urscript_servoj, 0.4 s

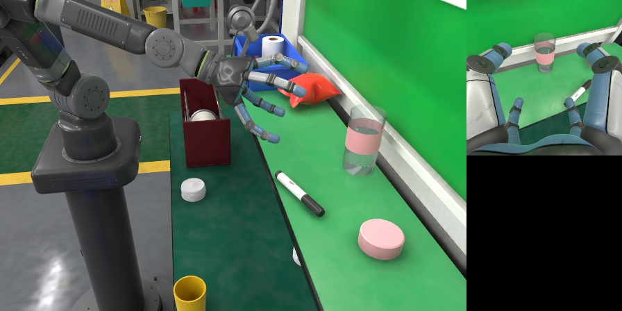R joints -47 -31 -78 119 126 -3 -22, 488 -350 1118, 88 -31 -37, -48 -57 -67, 133, tips 0 -75 147, 75 0 147, 0 75 147, -75 0 147. Camera 283 -1043 1460, 12 83 -54, 99 -14 0
servoj([-0.8178, -0.5470, -1.3656, 2.0723, 2.2062, -0.0552, -0.3900])
rq_move(28)
set_thumb([0.000, -0.075, 0.147])
set_index([0.075, 0.000, 0.147])
set_middle([0.000, 0.075, 0.147])
set_ring([-0.075, 0.000, 0.147])

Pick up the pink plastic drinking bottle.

servoj([-1.2610, -0.4486, -1.9336, 2.1246, 2.5509, 0.5590, -0.7400])
